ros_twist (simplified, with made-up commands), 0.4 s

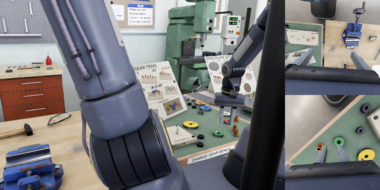R 388 -385 74, 1 0 -100, 58 82 0, 31. L 402 193 418, 0 0 -100, 0 100 0, 110. Base. Camera -228 328 449, 86 -43 -29, -45 -90 1

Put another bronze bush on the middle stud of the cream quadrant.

right_twist: {linear: {x: -0.033, y: -0.117, z: -0.033}, angular: {x: 0.01, y: 0.00, z: -0.03}}
right_gripper: {position: 0.031}
left_twist: {linear: {x: 0.000, y: -0.001, z: 0.000}, angular: {x: 0.00, y: 0.00, z: 0.00}}
left_gripper: {position: 0.110}
cmd_vel: {linear: {x: 0.000, y: 0.000}, angular: {z: 0.000}}
